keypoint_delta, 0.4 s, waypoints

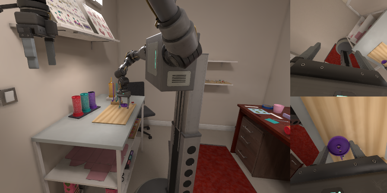R -180 445 1243, 0 100 0, -98 1 20, 67. L -298 32 439, 0 100 0, -21 0 98, 110. Base. Camera 1380, 1 28 96, 100 -2 0

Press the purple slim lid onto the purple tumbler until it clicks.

R359431533488499497511499506 L500500500 B500500500
